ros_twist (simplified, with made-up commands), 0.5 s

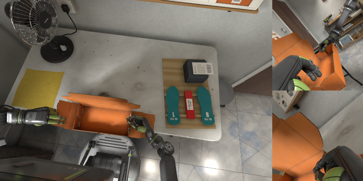R 272 -142 53, -1 99 -10, 100 1 -1, 0, tips 17 58 118, 20 64 125, 6 44 67, -9 40 59, -21 40 53. L 227 191 89, 8 -47 -88, -17 86 -48, 46, tips 15 -16 124, 23 -77 125, 6 -77 125, -10 -41 66, -22 -39 60. Base. Camera 173 -187 809, 35 4 -94, 14 -99 1

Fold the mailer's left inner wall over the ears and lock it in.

right_twist: {linear: {x: 0.000, y: 0.000, z: 0.000}, angular: {x: 0.00, y: 0.00, z: 0.00}}
right_gripper: {position: 0.000}
right_thumb: {thumb_x: 0.000, thumb_y: 0.000, thumb_z: 0.000}
right_index: {index_x: 0.000, index_y: 0.000, index_z: 0.000}
right_middle: {middle_x: 0.000, middle_y: 0.001, middle_z: -0.005}
right_ring: {ring_x: -0.001, ring_y: 0.002, ring_z: -0.002}
right_little: {little_x: -0.001, little_y: 0.002, little_z: -0.002}
left_twist: {linear: {x: 0.022, y: 0.082, z: 0.012}, angular: {x: 0.07, y: 0.00, z: -0.25}}
left_gripper: {position: 0.027}
left_thumb: {thumb_x: 0.001, thumb_y: -0.018, thumb_z: -0.003}
left_index: {index_x: 0.000, index_y: 0.010, index_z: 0.000}
left_middle: {middle_x: 0.000, middle_y: 0.009, middle_z: -0.001}
left_ring: {ring_x: 0.000, ring_y: 0.001, ring_z: -0.002}
left_little: {little_x: 0.001, little_y: 0.000, little_z: -0.002}
cmd_vel: {linear: {x: 0.000, y: 0.000}, angular: {z: 0.000}}
